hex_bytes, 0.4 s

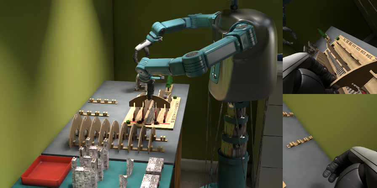R -2 623 2509, 0 100 0, -100 0 -3, 26, tips 15 27 124, 24 67 126, 7 67 126. L 40 690 2052, -3 100 8, -16 8 -98, 0, tips 15 -40 124, 24 -54 126, 6 -54 125. Base. Camera 817, 0 31 95, 100 0 0

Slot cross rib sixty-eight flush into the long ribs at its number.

800800800800800800BB380080080080080080080080080081D82397E800800800FFF7FE80C80D80680E7F28047F380B800800800
